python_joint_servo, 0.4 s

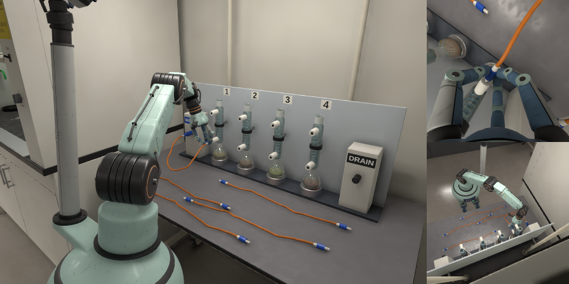R joints -32 52 49 -23 74 -53, 588 287 153, 14 -27 -95, -1 96 -27, 6, tips 0 -24 145, 5 2 146, -4 2 147. Torso joints 264. Base. Camera -368 -545 629, 72 59 -35, 63 -77 -1
arm.servo_j([-0.561, 0.908, 0.860, -0.398, 1.293, -0.925])
arm.gripper.move(0.006)
arm.move_thumb(0.000, -0.024, 0.145)
arm.move_index(0.005, 0.002, 0.146)
arm.move_middle(-0.004, 0.002, 0.147)
torso.move(0.264)
base.move(0.000, 0.000, 0.000)

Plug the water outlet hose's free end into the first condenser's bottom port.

arm.servo_j([-0.557, 0.924, 0.828, -0.398, 1.304, -0.935])
arm.gripper.move(0.046)
arm.move_thumb(0.000, 0.010, 0.124)
arm.move_index(-0.035, -0.020, 0.100)
arm.move_middle(0.036, -0.021, 0.098)
